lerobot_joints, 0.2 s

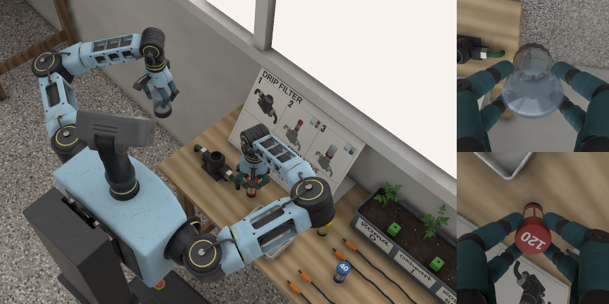R joints 104 28 -115 104 -82 70 125, 440 -78 95, 0 0 -100, -60 80 0, 18, tips 19 -17 131, 19 18 131, -19 17 131, -19 -18 131. L joints 95 68 -76 117 -80 105 142, 408 275 250, 0 0 -100, -4 100 0, 39, tips 18 28 131, 19 -28 131, -19 -28 131, -19 27 131. Torso joints 660. Base. Camera -250 -578 1444, 44 38 -82, 66 -75 0
{"right_j1.pos": 103.8, "right_j2.pos": 27.8, "right_j3.pos": -114.7, "right_j4.pos": 103.5, "right_j5.pos": -81.9, "right_j6.pos": 69.9, "right_j7.pos": 124.7, "right_grip.pos": 16, "right_thumb_x.pos": 18.7, "right_thumb_y.pos": -16.7, "right_thumb_z.pos": 131.4, "right_index_x.pos": 18.6, "right_index_y.pos": 17.8, "right_index_z.pos": 131.3, "right_middle_x.pos": -18.6, "right_middle_y.pos": 17.5, "right_middle_z.pos": 131.1, "right_ring_x.pos": -18.6, "right_ring_y.pos": -17.8, "right_ring_z.pos": 130.9, "left_j1.pos": 95.2, "left_j2.pos": 68.1, "left_j3.pos": -76.5, "left_j4.pos": 116.8, "left_j5.pos": -79.9, "left_j6.pos": 105.4, "left_j7.pos": 142.5, "left_grip.pos": 35, "left_thumb_x.pos": 18.1, "left_thumb_y.pos": 27.8, "left_thumb_z.pos": 130.6, "left_index_x.pos": 18.6, "left_index_y.pos": -27.8, "left_index_z.pos": 130.7, "left_middle_x.pos": -18.6, "left_middle_y.pos": -27.6, "left_middle_z.pos": 130.8, "left_ring_x.pos": -18.6, "left_ring_y.pos": 27.4, "left_ring_z.pos": 130.7, "t1.pos": 659.9, "forward.pos": 0.0, "left.pos": 0.0, "turn_left.pos": 0.0}

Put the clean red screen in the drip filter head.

{"right_j1.pos": 108.4, "right_j2.pos": 26.6, "right_j3.pos": -111.8, "right_j4.pos": 103.0, "right_j5.pos": -76.6, "right_j6.pos": 73.9, "right_j7.pos": 124.4, "right_grip.pos": 0, "right_thumb_x.pos": 18.7, "right_thumb_y.pos": -8.9, "right_thumb_z.pos": 127.4, "right_index_x.pos": 18.6, "right_index_y.pos": 1.7, "right_index_z.pos": 124.3, "right_middle_x.pos": -18.6, "right_middle_y.pos": 2.5, "right_middle_z.pos": 125.1, "right_ring_x.pos": -18.6, "right_ring_y.pos": -3.8, "right_ring_z.pos": 124.9, "left_j1.pos": 95.2, "left_j2.pos": 68.2, "left_j3.pos": -76.5, "left_j4.pos": 116.9, "left_j5.pos": -79.9, "left_j6.pos": 105.4, "left_j7.pos": 142.5, "left_grip.pos": 21, "left_thumb_x.pos": 17.3, "left_thumb_y.pos": 14.8, "left_thumb_z.pos": 127.6, "left_index_x.pos": 22.6, "left_index_y.pos": -5.7, "left_index_z.pos": 123.6, "left_middle_x.pos": -14.6, "left_middle_y.pos": -6.6, "left_middle_z.pos": 123.8, "left_ring_x.pos": -14.6, "left_ring_y.pos": 5.4, "left_ring_z.pos": 123.7, "t1.pos": 660.2, "forward.pos": 0.0, "left.pos": 0.1, "turn_left.pos": 0.0}
